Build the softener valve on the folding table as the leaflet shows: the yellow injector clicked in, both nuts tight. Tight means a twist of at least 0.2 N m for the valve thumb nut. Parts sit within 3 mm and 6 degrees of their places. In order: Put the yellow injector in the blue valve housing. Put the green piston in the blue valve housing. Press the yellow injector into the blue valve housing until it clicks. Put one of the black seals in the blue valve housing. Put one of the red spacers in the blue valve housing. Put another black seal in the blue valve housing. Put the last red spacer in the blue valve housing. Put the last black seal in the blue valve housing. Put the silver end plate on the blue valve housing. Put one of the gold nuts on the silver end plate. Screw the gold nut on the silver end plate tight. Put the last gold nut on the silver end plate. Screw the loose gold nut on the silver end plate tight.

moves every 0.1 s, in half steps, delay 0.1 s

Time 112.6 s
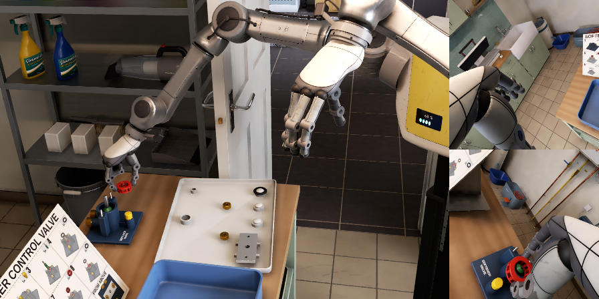C530 R414732615500600500408500460024t514521634i516575635m507548568r489546561e503631652 L531616467500600500571500571103t509510633i525388635m507387635r489387631e620608449

R453516510t499512498e479564456
R479518507501502503500t499512498
R495512502t499512498
Rt499512498
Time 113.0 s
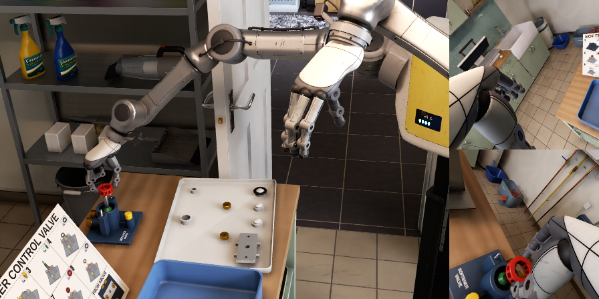C530 R402735617501600500408501461024t514521634i516575635m507548568r489546561e499642645 L531616467500600500571500571103t509510633i525388635m507387635r489387631e620608449

Rt499512498
Rt499512498
Rt499512498
Rt499512498
R504498500t499512498
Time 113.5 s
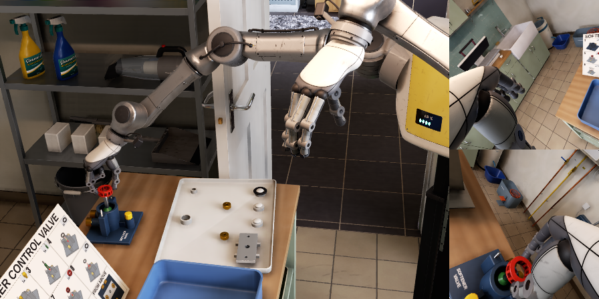C530 R402736617500600500408500461024t514521634i516575635m507548568r489546561e499643644 L531616467500600500571500571103t509510633i525388635m507387635r489387631e620608449

R501506498t499512498
R499516497t498512498
R499530497t498512498
R503538499t498512498i502489498
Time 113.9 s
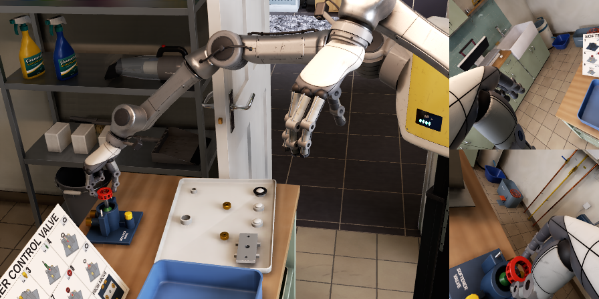C530 R401739616500600500408500461024t514521634i516575635m507548568r489546561e499645643 L532616467500600500571500571103t509510633i525388635m507387635r489387631e620608449

R504540500t498512498
R504532500t498512498
R504522500t498512498
R504512500t498512498
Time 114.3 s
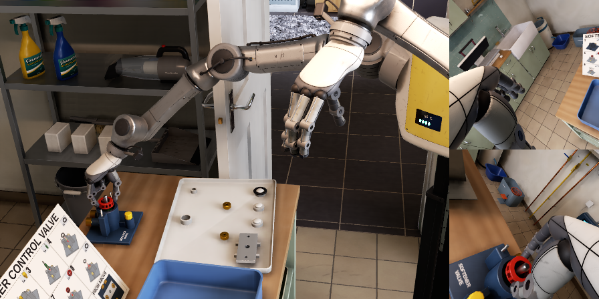C530 R401747616500600500408500461024t514521634i517575635m507548568r489546561e499653641 L531616467500600500571500571103t509510633i525388635m507387635r489387631e620608449

R504504500t498512498
Rt498512498
Rt498512498
Rt498512498
Rt498512498
Rt498512498
Rt499506499i501494499
Rt500499500i500499500
Ri500501500
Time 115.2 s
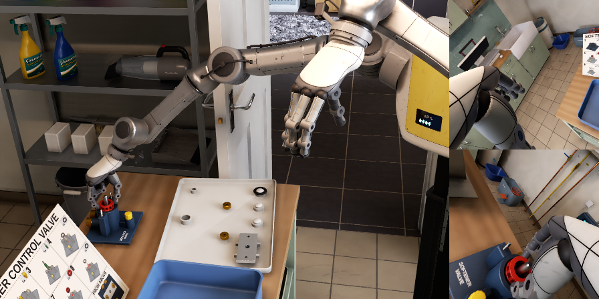C530 R401748616500600500408500461025t514521634i517575635m507548568r489546561e499655641 L531616467500600500571500571103t509510633i525388635m507387635r489387631e620608449

hold
Rt500500499i500502500
Rt500499500i500502500
Rt499496500i500506500m500500501
Rt499493500i500510500m500499506r500498505
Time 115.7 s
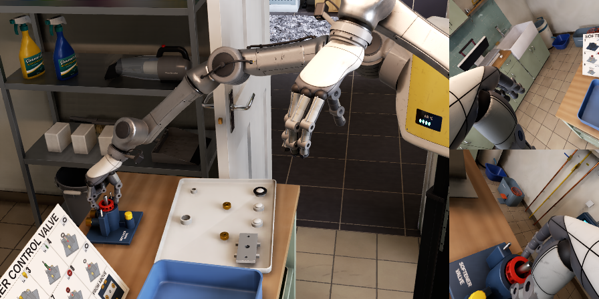C530 R401749616500600500408500461028t513519634i517577635m507548568r489546561e499655641 L531616467500600500571500571103t509510633i525388635m507387635r489387631e620608449

Rt499496500r500499506
Rt500499500m500500506r500499506
Rm500500506r500499506
Rm500500506
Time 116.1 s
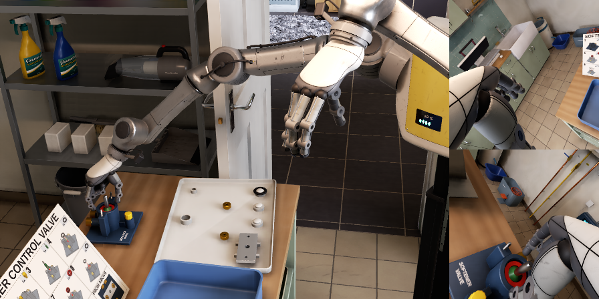C530 R401749616500600500408500461037t513514634i517587635m507548575r489545567e499655641 L531616467500600500571500571103t509510633i525388635m507387635r489387631e620608449

Rr500499504
hold
R504488500
R504474500500498500500
